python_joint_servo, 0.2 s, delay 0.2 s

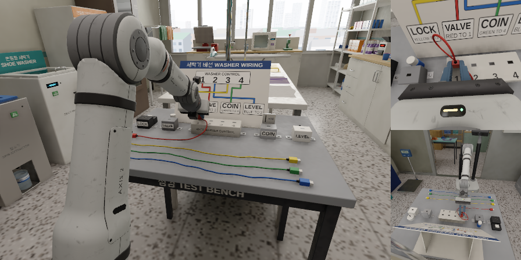R joints 8 18 101 2 10 -2, 725 -94 70, 77 -10 -63, -14 -99 -1, 17. Torso joints 218. Camera -117 -192 373, 91 13 -40, 12 -99 -3
arm.servo_j([0.144, 0.309, 1.768, 0.041, 0.179, -0.040])
arm.gripper.move(0.017)
torso.move(0.218)

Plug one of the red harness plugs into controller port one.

arm.servo_j([0.143, 0.324, 1.773, 0.040, 0.176, -0.039])
arm.gripper.move(0.000)
